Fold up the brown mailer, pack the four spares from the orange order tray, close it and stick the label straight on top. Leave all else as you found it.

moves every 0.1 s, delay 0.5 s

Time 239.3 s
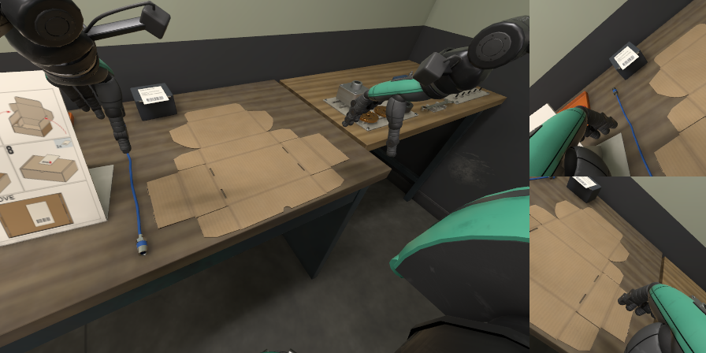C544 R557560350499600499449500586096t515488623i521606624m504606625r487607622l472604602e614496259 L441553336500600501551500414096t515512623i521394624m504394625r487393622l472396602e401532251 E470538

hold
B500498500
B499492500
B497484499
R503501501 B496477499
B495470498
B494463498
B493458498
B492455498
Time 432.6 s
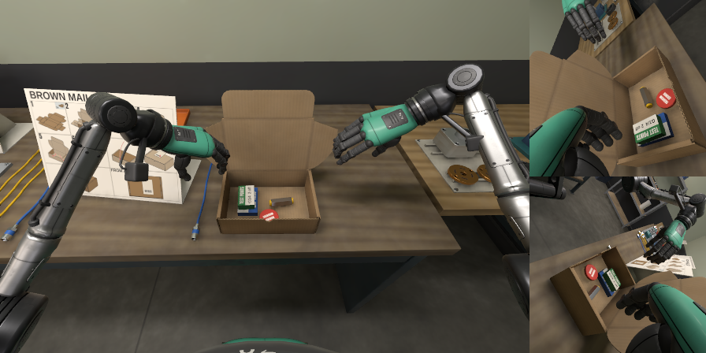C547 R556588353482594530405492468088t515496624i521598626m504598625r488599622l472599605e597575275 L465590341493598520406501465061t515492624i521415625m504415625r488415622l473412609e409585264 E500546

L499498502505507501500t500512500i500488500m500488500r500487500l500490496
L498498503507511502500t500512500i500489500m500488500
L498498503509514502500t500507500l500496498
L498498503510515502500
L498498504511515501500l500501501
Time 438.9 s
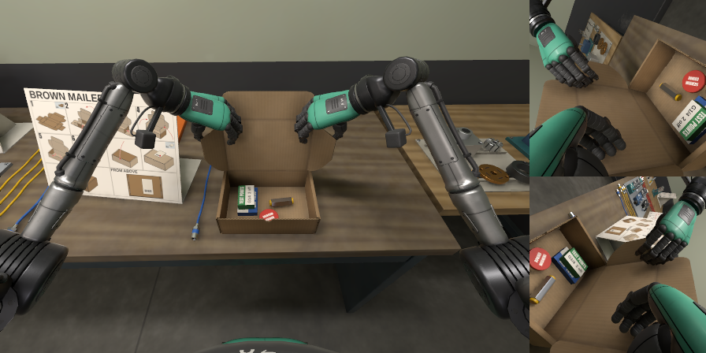C547 R530581361500590544400500499057t512499624i521574625m504569625r488572622l474573609e587578280 L473581361498590544400500497055t512502624i521432626m504431625r487428622l474426609e413576279 E500546

R495501501m500495500r500494500l499495500 L504501501i500506500m500506500r500506500l499504500
R496501501i500496500m500495500r500494500l499495500 L504501501i500506500m500506500r500506500l499504500
Ri500496500m500495500r500494500l499495500 Lt502498501i500506500m500506500r500506500l499504500
R499501501500501500500i500496500m500495500r500494500l499495500 L501501500500499500500i500502500m500501500r500507500l499505500
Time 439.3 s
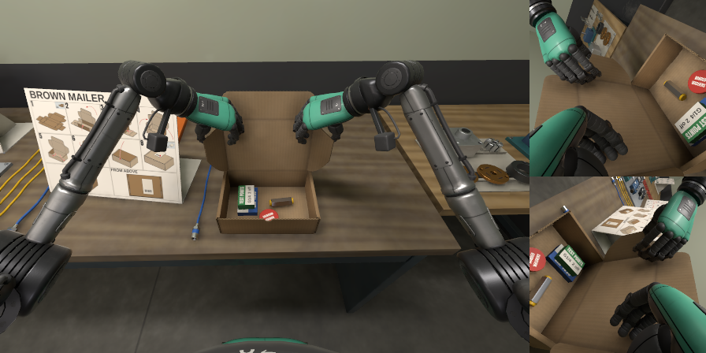C547 R528581361504590544400501506052t512499624i521569625m504563625r488565622l474567609e587579280 L475581360494590543401499489050t512504624i521439626m504437626r487435622l474432609e414577279 E500546

R499501500501501500500i500496500m500495500r500495500l500495500 L501501499501499500500t502479502i499509496m500503497r500508500l499509500
R498501498502501500500i500496500l499495500 L503501498502499500500t503460499i498516491m500507495l500509500
R497501496503501500500i500496500 L504501496503500500500t505447494i498521488m501510494
R497501494504500500500i500496500 L503501495504500499500t504459492i499514491
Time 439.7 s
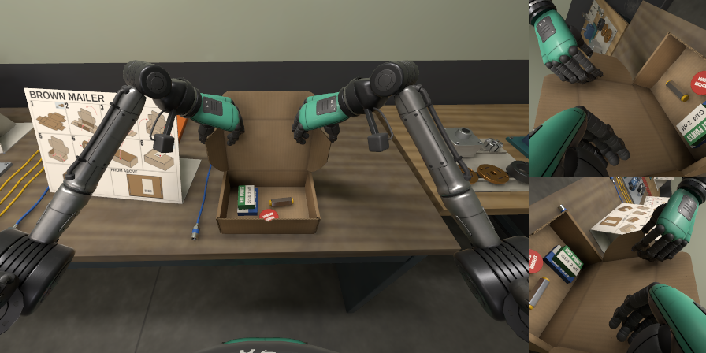C547 R526581360505590544400501508047t514499624i521565625m504557625r488558622l473561609e586579280 L476581360493590543401499487045t513506624i521446626m504444626r487442622l473438609e415577280 E500546

R498502493506500500500i500496500l500499500 L502502493506500499500t504464484i498511495m501512497r500502500l500503500
R500503492507500500500i500496500 L501503492507500500500i498513493
R500504491508500500500i500495500 L501504491508501500500t504467484i498516491
R500505490509500501500i500495500 L501505490510501500500t504466484i498517489
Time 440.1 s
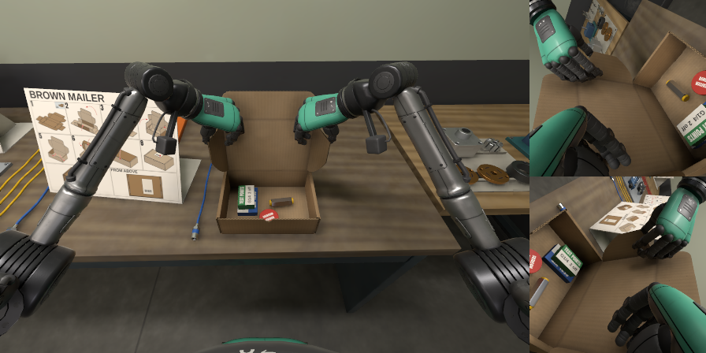C547 R526581360505589545400501509041t514499624i521560625m504551625r488552622l473555609e586579279 L477582360492589544401498486024t514492626i520456622m504449623r487451622l472446609e415578279 E500546

R500506487512500500500t501512501i500497499m500498499r500496500l500496500 L501506487512500500500t504465484
R501508485514500500500t502531498i499489494m501493496 L501508484513500500500
R500510483515500500500t504547492i498483490m501489494 L501510483515500500500
R500512483516500500500t504545489i498484490m501490494 L501512482516500500500
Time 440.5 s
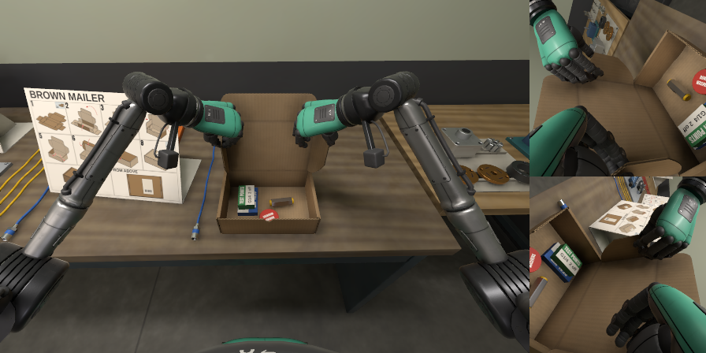C547 R525582358506585552400501510038t514500624i521555625m504550625r488551622l472553609e588582275 L478582358492586551401500486000t516473624i520461621m505460621r487453622l473451609e413580275 E500546

R500513483518500500500t504536486i499488494m501491496 L501515482517500500500
R500514483518500500500t504532486i498484493 L500516482518501500500
R500516484518500500500t504532485 L500518483518501501500
R500517485518500499500t504533485i498482490m501492496 L501519485518500501500i498517488
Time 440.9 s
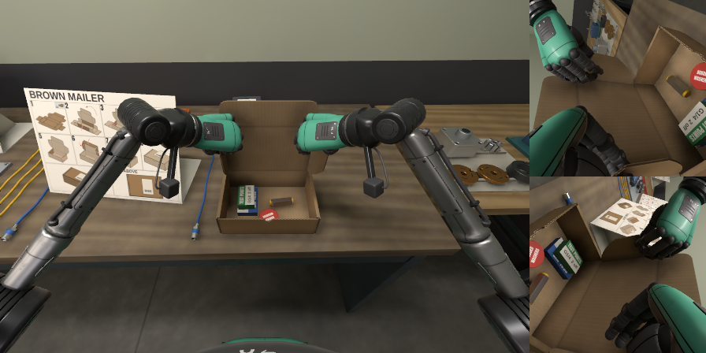C547 R525584353505576565400499509025t514508625i521549624m504548624r488549622l472550609e593586264 L478584353492576564401502486000t515474623i520463620m505461621r487453622l473451609e408584265 E500546

R500519487518499499500t504535483 L501520486518500500500
R500520488518499500500t504536483 L501520488518500500500
R500519490517500500500 L501520490516500501500
R500516492514500499500 L501517492513501501500
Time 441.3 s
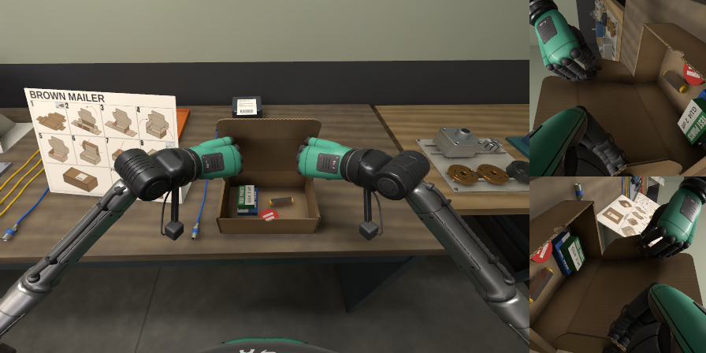C547 R525588346504558581401495509000t516529623i520541621m504542622r488547622l472549609e597589247 L478588346492558581401505487000t515474623i520463620m505461621r487453622l473451609e403587249 E500546

R500510496508500499500 L500511496508501500500
R500505500503500500500 L500505499
hold
Ri498482489
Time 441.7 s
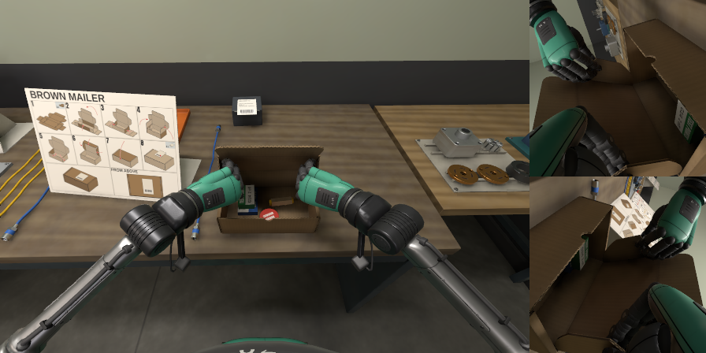C547 R525594340504535593401493507000t515528623i520540621m505541622r488547622l472549609e598590229 L478594340492535593401508488000t515474623i520463620m505461621r487453622l473451609e404590231 E500546

R500500501t503530489i498486492m500495497
R500500500t501510498i499495498m500498499 Lt505465485i498517488m501505497
R500500499t500499500i500501500m500501500r500501500l500501500
R500500498i500502501m500502500r500502500l500502500
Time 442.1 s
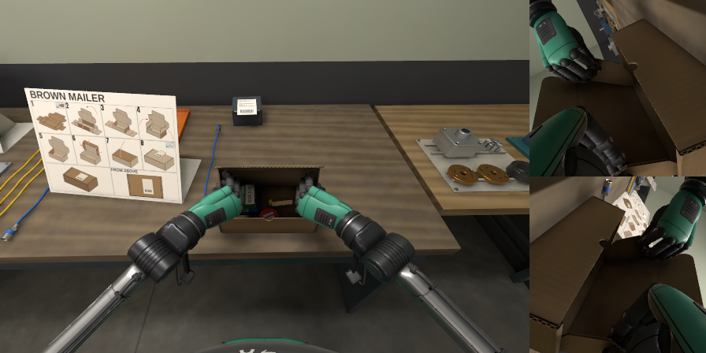C547 R526598338504523597401492506000t515528623i520540621m505541622r488547622l472549609e597590222 L478598338492523597401509490000t515474623i520463620m505461621r487453622l473451609e407591223 E500546

R499499497t500500499i499503501m500503500r500503500l500503500
R499499496497498501500t500500499i500503501m500503500r500503500l500503500 Li497518487
R499500494494496502500t500498499i500510502m500508501r500507500l499507500
R499500492490493503500t500494500i501524504m500516502r500513500l499517500
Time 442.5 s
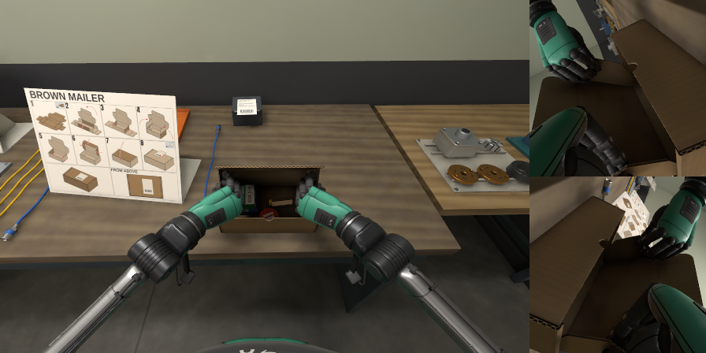C547 R526598338504523597401492506000t515527624i520539621m505541622r488547622l472549609e597590222 L478598338492523597401509490000t515474623i520463620m505461621r487453622l473451609e407591223 E500546

R499500490488492503500t501489501i501527504m500526503r500517500l500516500
R500500488486491504500t501484501i501529501m499527502r500518500l500519500
R500500488485490505500t501480500i500523500m499524501r500518500l501520500 Lm501506496
R500499489485490505500t500483500i500523500m499519501r500520500l500519500e532458527
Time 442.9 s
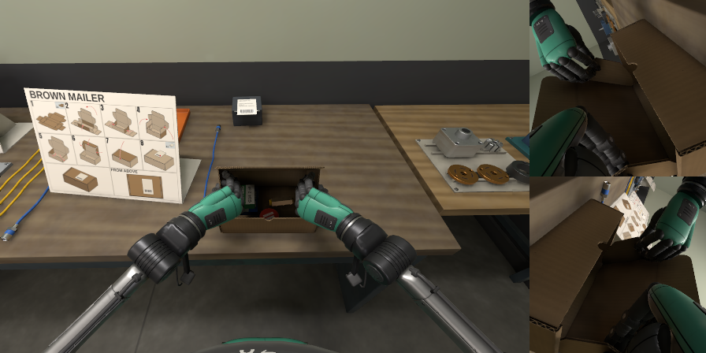C547 R525598336503524597401491505004t515523623i520540621m505544622r488550622l473552609e598589222 L478598338492523597401509490000t515474623i520463620m505461621r487453622l473451609e407591223 E500546

R500499489485491504500t500486500i500520500m500519500r500523500l501517498
R500497489485491504500t500489499i500519500m500519500r500521500l500514496
R501496489484491504500i500514499m500519499r500519499l500513495
R502494490483493504500i500510499m500513500r500511499l499512494 L501501501500500500500t505465486i497519486
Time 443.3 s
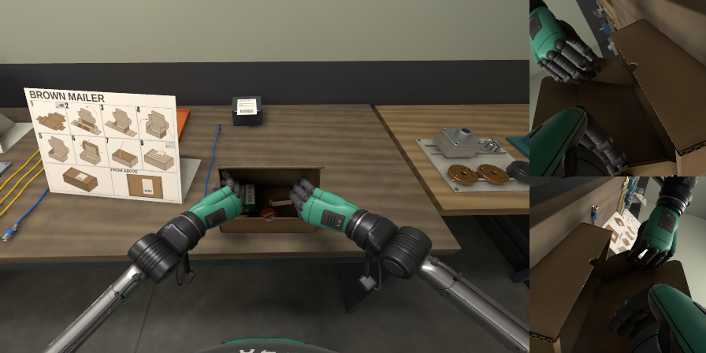C547 R524599331491540591401487496040t515512624i521566626m505568625r488567622l472570609e610579229 L478598338492523597401509490000t515474623i520463620m505461621r487453622l473451609e407591223 E500546

R501491489483493504500i500507498r500508499
R498487488483493504500r500504500
R496483488483494503500
R494479489482495502500
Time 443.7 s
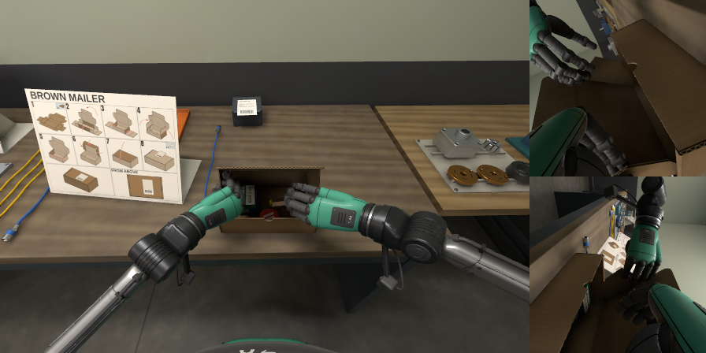C547 R524600326476558578403479486087t515491624i521594626m504593626r488593622l473593608e622562240 L478598338492523597401509490000t515474623i520463620m505461621r487453622l473451609e407591223 E500546

R493476489482496502500l500499501
R493473489481497501500
R492471490481498500500l501500500
R490469493482499499500
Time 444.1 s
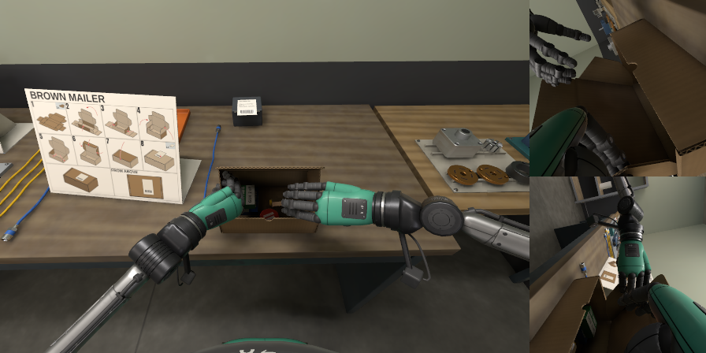C547 R524597320466573559406471482096t515488623i521605624m504606626r488606621l472604602e626551245 L478598338492523597401508489000t515475624i520464620m505461621r487453622l473451609e407592223 E500546

R489470497482500498500
R490475502482500498500l499501500 L500501501t505465486i497520485m501506495
R490482508484500498500
R492492512488501499500
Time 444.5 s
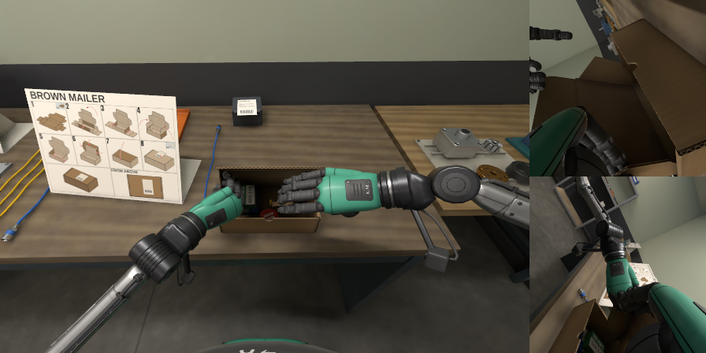C547 R521588314462585536408465485096t516488623i521606624m504606626r488607622l472604602e625551249 L478598338492523597401508489000t515475624i520464620m505462620r487453622l473451609e407592223 E500546

R495500514492501499500
R498502510496500500500
hold
hold
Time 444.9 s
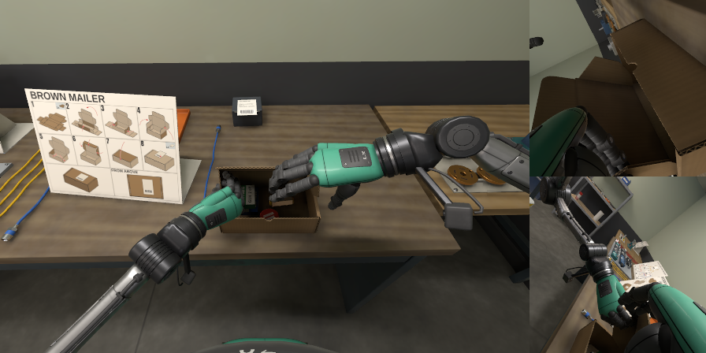C547 R517576311464593512407465493096t515488623i521606624m504606626r488607622l473604603e621555259 L478598338492523597401508489000t515475624i520464620m505462620r487453622l473451609e407592223 E500546

hold
R502503504
R503507508
R502509508
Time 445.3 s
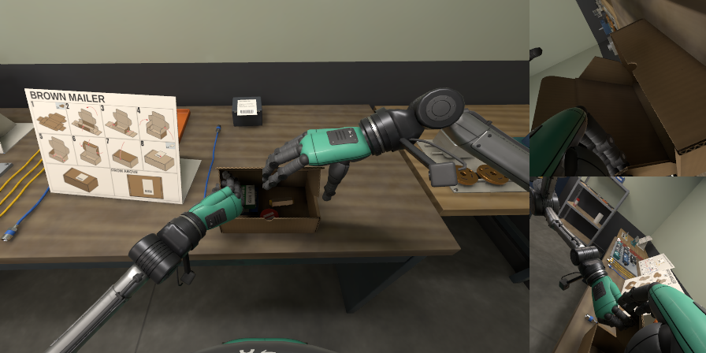C547 R515574315466594500406466498096t515488623i521606624m504606626r488607622l472604602e615559267 L478598338492523597401508489000t515475624i520464620m505462620r487453622l473451609e407592222 E500546

R501510507
R501510504 Li497520484
R501509502
R501508499
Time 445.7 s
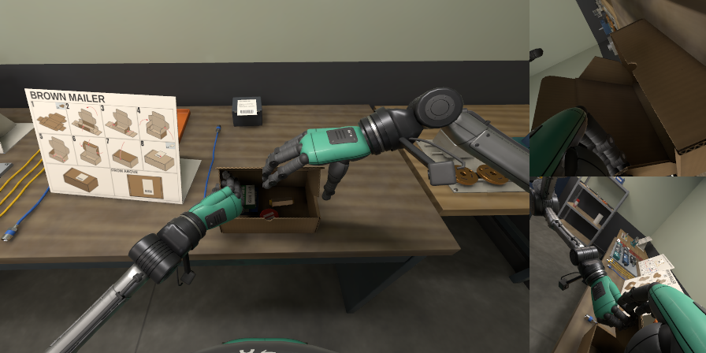C547 R515575316466594500406466498096t515488623i521606624m504606626r488607622l472604602e615559267 L478598338492523597401508489000t515475624i520464620m505462620r487453622l473451609e407592223 E500546

R500507497
R500505497r499499500
hold
Rl501499501
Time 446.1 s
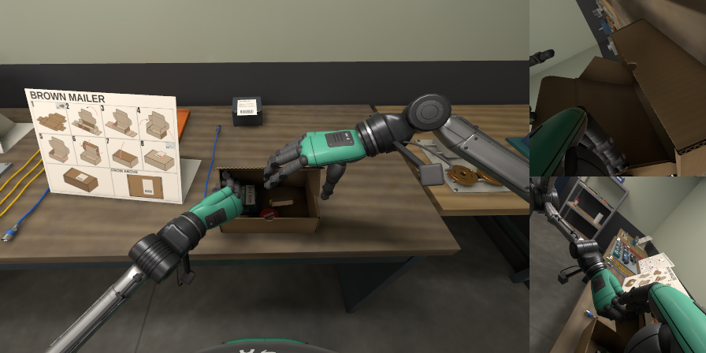C547 R515579318465594500406465498096t515488623i521606624m504606626r488607621l472604602e614561267 L478598338492523597401508489000t515475624i519464620m505462620r487453622l473451609e407592223 E500546

hold
Rl501499500 Lt504471491i498516488m501505497
L501500500t501490498i499506496m500502499
L501500498t500501500i500499500m500499500r500499500l500499500
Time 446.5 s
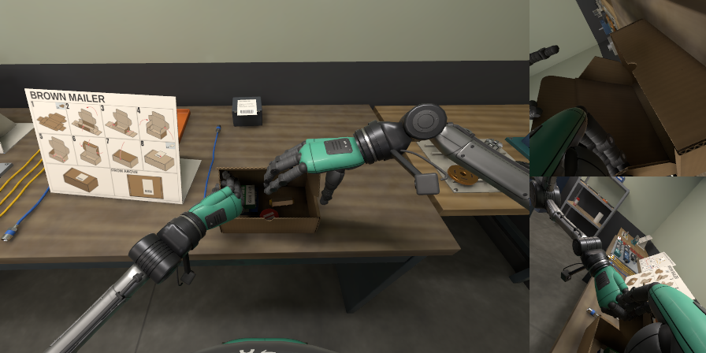C547 R515581318465594500406465498096t515488623i521606624m504606626r488607621l472605602e614561266 L478599338492523597401508489000t515475624i519464619m505462620r487453622l473451609e407592223 E500546

Rl500502499 Li500499501m500498500r500498500l500498500
L500499496t500501499i500498501m500498500r500497500l500497500
Rl499503498 L499501490499503498500t501501499i500498501m500497500r500497500l500497500
Rr499500501 L496503483497505495500t501502499i501488503m499491501r500493500l499493500
